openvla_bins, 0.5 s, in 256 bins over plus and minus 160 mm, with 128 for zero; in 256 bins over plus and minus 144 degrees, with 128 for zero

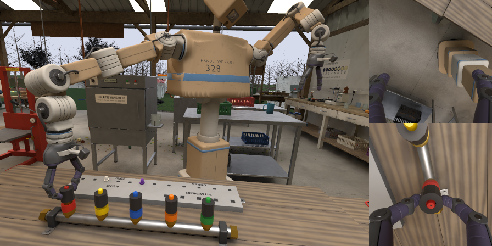R -335 192 530, -4 97 23, -33 20 -92, 27, tips 0 -21 145, 0 22 146. L 601 -170 888, -4 97 23, -90 7 -44, 126, tips 0 75 146, 0 -74 147. Base. Camera 1275, 4 -97 -23

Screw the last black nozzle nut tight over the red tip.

129 128 128 126 176 139 24 128 128 128 128 128 128 128 128 128 128 128 128 255 128 128 128 128 128 128 128 128 128
